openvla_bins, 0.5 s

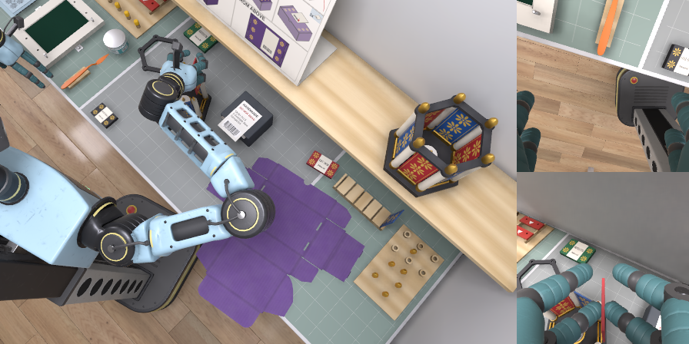R -168 -280 989, 19 -59 78, 97 23 -6, 16, tips 19 -16 131, 19 16 131, -19 8 129, -19 -8 129. L -652 -287 1087, 0 28 96, 88 45 -13, 112, tips 19 66 131, 19 -66 131, -19 -66 131, -19 66 131. Base. Camera 1154, 0 -28 -96

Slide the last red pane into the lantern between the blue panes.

129 129 128 128 128 128 36 128 128 128 128 128 128 128 128 128 128 128 128 128 128 128 128 128 128 255 128 128 128 128 128 128 128 128 128 128 128 128 128 128 128
